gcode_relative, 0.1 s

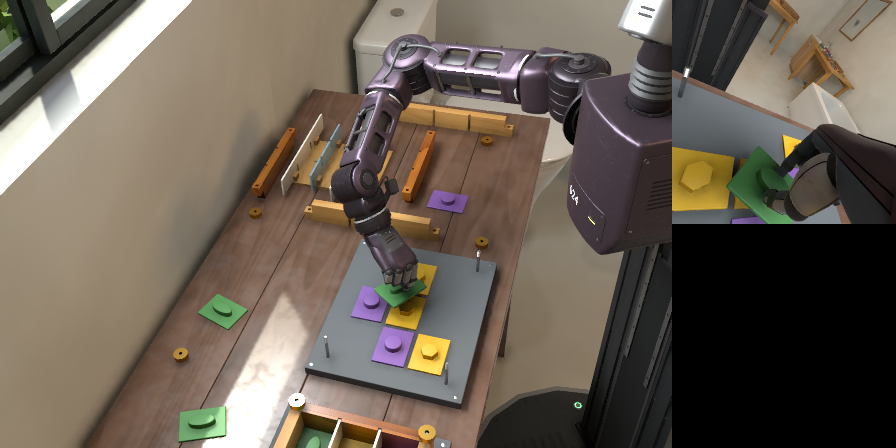R 385 -107 77, 1 1 -100, -47 88 0, 8, tips 14 24 104, 13 51 105, 6 37 52, -8 36 47, -18 35 43. Base. Camera 615 807 1076, -10 -74 -67, -98 20 -7

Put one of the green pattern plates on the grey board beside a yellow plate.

G91 G1 X-12.5 Y9.9 Z0.2 A0.0 B0.0 C6.1 S0.0
